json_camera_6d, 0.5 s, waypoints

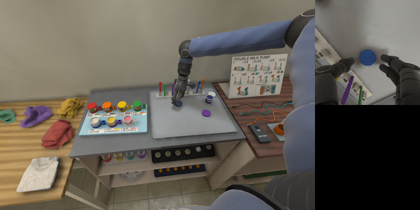R 153 -40 959, -1 69 72, -52 61 -59, 70, tips 0 -47 177, 15 46 178, -15 46 178. Base. Head -15 46. Camera 719, 0 -69 -72
{"arm": {"position": [0.153, -0.040, 0.959], "rotation": [0.852, 0.380, -0.359, -0.523, 0.611, -0.594], "gripper": 0.070, "thumb": [0.000, -0.047, 0.177], "index": [0.015, 0.046, 0.178], "middle": [-0.015, 0.046, 0.178]}, "base": [0.000, 0.000, 0.000], "head": [-0.265, 0.803]}

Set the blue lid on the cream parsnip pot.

{"arm": {"position": [0.153, -0.037, 0.962], "rotation": [0.853, 0.380, -0.358, -0.522, 0.612, -0.594], "gripper": 0.071, "thumb": [0.000, -0.047, 0.177], "index": [0.015, 0.046, 0.179], "middle": [-0.015, 0.046, 0.178]}, "base": [0.000, 0.000, 0.000], "head": [-0.265, 0.803]}
